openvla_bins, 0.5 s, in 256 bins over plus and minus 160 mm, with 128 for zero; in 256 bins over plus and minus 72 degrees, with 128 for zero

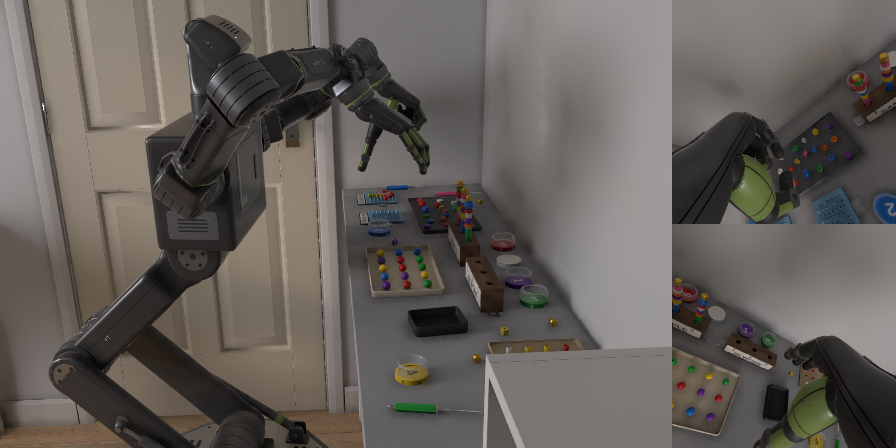R 110 -113 1444, 4 94 33, 99 2 -15, 96, tips 15 -12 123, 21 106 124, 4 106 125, -13 107 122, -28 104 102. L 169 -225 1859, 3 92 39, -100 4 -2, 8, tips 17 -31 106, 18 -64 108, 6 -43 74, -10 -40 66, -21 -39 59. Base. Camera 660, -4 -94 -34

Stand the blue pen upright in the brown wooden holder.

128 128 128 128 128 128 255 128 128 128 128 128 128 128 128 128 128 128 128 128 128 128 133 147 222 143 77 116 21 128 128 128 128 128 128 128 128 128 128 128 128 128 128 128 128 128 128
